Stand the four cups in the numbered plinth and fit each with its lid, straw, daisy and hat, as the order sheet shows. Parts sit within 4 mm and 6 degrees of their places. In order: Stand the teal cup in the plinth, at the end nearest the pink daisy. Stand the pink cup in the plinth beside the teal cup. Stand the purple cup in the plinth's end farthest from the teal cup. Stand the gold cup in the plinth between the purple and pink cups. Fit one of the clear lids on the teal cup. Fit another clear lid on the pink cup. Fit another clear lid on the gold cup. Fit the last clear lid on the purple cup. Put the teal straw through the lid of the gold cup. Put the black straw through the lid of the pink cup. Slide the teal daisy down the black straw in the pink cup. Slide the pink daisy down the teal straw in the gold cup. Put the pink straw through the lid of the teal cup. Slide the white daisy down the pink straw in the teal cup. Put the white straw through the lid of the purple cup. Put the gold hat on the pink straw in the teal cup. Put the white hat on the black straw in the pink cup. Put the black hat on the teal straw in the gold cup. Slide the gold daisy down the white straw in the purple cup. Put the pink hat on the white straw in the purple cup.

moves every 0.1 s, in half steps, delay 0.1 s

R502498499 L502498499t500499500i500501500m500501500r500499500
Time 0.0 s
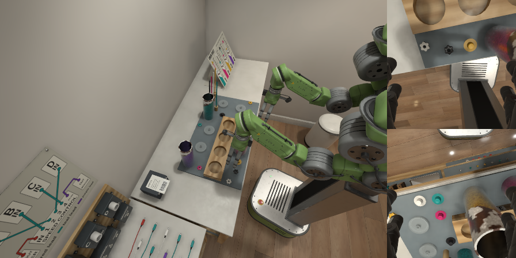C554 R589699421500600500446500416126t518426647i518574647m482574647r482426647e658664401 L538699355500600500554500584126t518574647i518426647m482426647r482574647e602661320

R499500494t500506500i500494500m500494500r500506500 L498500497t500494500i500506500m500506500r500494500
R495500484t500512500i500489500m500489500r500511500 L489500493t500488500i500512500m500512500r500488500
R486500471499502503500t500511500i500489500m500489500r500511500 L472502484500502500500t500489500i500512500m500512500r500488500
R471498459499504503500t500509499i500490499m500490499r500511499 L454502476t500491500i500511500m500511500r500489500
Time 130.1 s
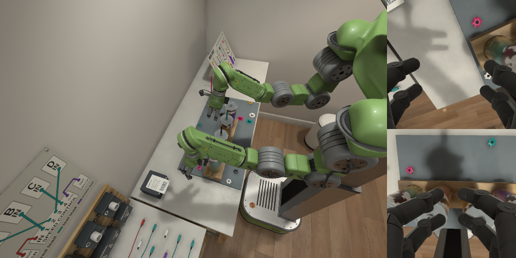C554 R509678398493600500533502594016t518484646i518516646m482516647r482484646e584647402 L485695334500600500573500568076t518546646i518454647m482454646r482546647e558655320

R496530489500506485500e475482495 Le498500501
R504518492500502494500
hold
hold
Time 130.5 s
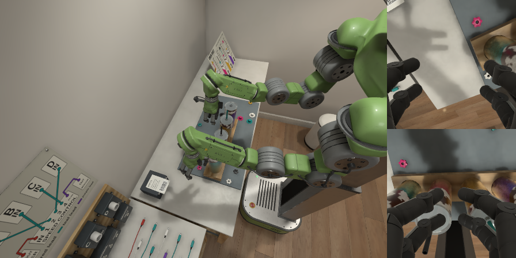C554 R508682396501600500535500594016t519484646i518516646m482516647r482484646e581644401 L485695334500600500573500568076t518546646i518454647m482454646r482546647e558655320

hold
hold
hold
hold
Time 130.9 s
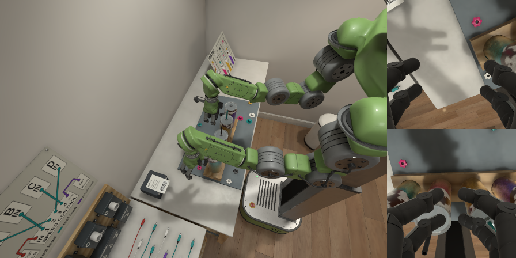C554 R508682396500600500535500594016t519484646i518516646m482516647r482484646e581645401 L485695334500600500573500568076t518546646i518454647m482454646r482546647e558655320

R502498499
hold
R503500501
hold
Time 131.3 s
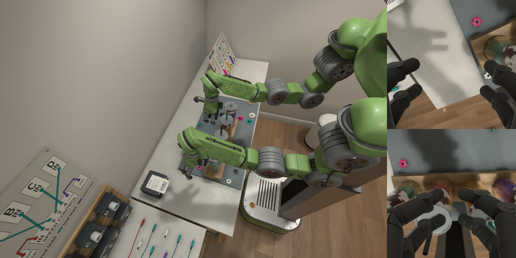C554 R508682396500600500535500594016t518484646i518516646m482516647r482484646e581645401 L485695334500600500573500568076t518546646i518454647m482454646r482546647e558655320

hold
Lt500501500i500499500m500499500r500501500
Lt500508502i500492502m500492502r500507502
Lt500517502i500483502m500483502r500517502
Lt500522501i500477500m500477500r500523500
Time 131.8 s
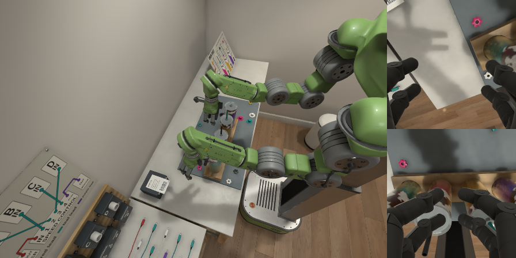C554 R508683396500600500535500594016t519484646i518516646m482516647r482484646e581645401 L485695334500600500573500568093t518555648i518446648m482446648r482554648e558655320

Lt500519498i500480498m500480498r500520498
Lt500512498i500488498m500488498r500512498
hold
Lt500501500
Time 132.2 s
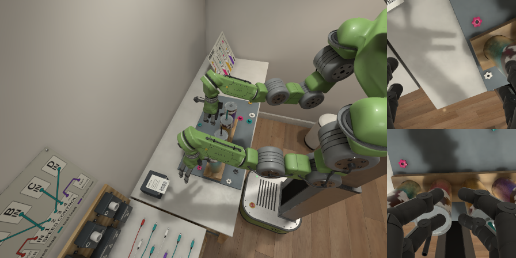C554 R508683396500600500535500594016t518484646i518516646m482516647r482484646e581645401 L485695334500600500573500568126t518574647i518427647m482427647r482573647e558655320

hold
Rt500498501i500503501m500502501r500498501
Rt500485504i500515504m500515504r500485504
Rt500467505i500536505m500535505r500464505
Rt500451500i500549500m500549500r500451501
